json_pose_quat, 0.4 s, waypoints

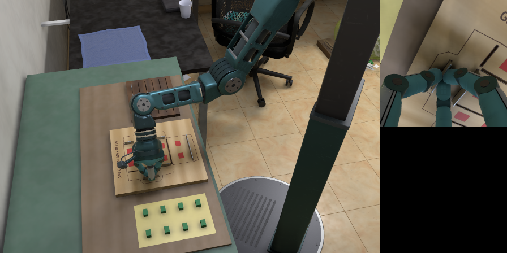R 324 371 40, 0 1 -100, 63 -77 0, 1, tips 0 -11 152, 7 4 152, -7 4 152. Base. Camera -134 980 1016, 33 -62 -71, -89 -46 0
{"arm": {"position": [0.324, 0.371, 0.040], "rotation": [0.002, -0.942, -0.336, -0.003], "gripper": 0.001, "thumb": [0.000, -0.011, 0.152], "index": [0.007, 0.004, 0.152], "middle": [-0.007, 0.004, 0.152]}, "base": [0.000, 0.000, 0.000]}

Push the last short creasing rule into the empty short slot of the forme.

{"arm": {"position": [0.324, 0.371, 0.038], "rotation": [0.001, -0.942, -0.336, -0.003], "gripper": 0.010, "thumb": [0.000, -0.016, 0.152], "index": [0.012, 0.006, 0.151], "middle": [-0.011, 0.007, 0.150]}}
